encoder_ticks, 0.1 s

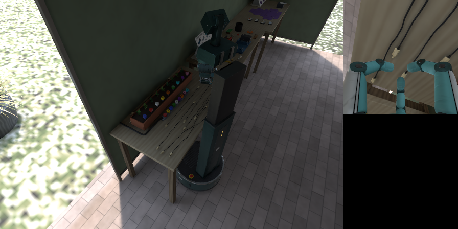R joints 53 33 64 -40 -103 -76, 309 -423 890, 3 -9 -100, 95 32 0, 32, tips 0 -25 136, 21 12 136, -21 12 137. Torso joints 760. Base. Camera -680 911 2154, 53 -43 -73, -63 -77 -1
2648,2419,2771,1589,880,1181,32,0,-25,136,21,12,136,-21,12,137,760,0,0,2048

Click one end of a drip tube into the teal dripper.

2659,2401,2784,1584,900,1166,33,0,-26,136,21,13,137,-21,13,137,760,0,0,2048
